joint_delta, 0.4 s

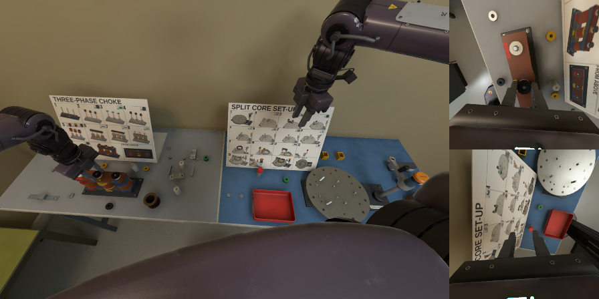R joints 136 61 -133 104 -84 19 36, 455 -355 313, 0 0 -100, -100 0 0, 33. L joints 98 53 -122 77 -65 10 -9, 525 394 129, 0 0 -100, 83 -56 0, 27. Torso joints 871. Base. Camera 126 -17 710, 55 -14 -82, -24 -97 0

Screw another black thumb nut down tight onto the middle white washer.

R503498501498496503499500 L526491460504517520035485 T497 B500500500
